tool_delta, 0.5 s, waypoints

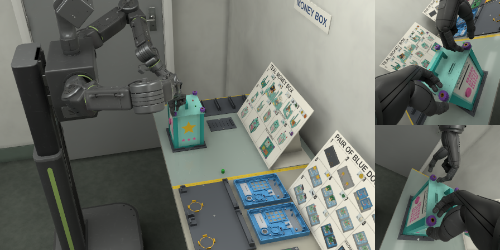R -70 894 1368, -1 100 -3, 23 3 97, 28, tips 12 18 105, 20 59 105, 5 59 105, -8 34 54, -18 33 49. L -101 894 1505, -2 100 1, -96 -2 29, 29, tips 13 -19 105, 20 -60 105, 5 -60 105, -8 -34 53, -19 -33 47. Base. Camera 1092, -1 58 82, 100 2 0

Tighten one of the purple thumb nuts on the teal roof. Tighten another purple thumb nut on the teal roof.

R498501510497499429490t501506500i500496500m500495500r500500501l501500501 L501497510502501426490t500494500i500504500m500505500r500500503l501500503 B500500500
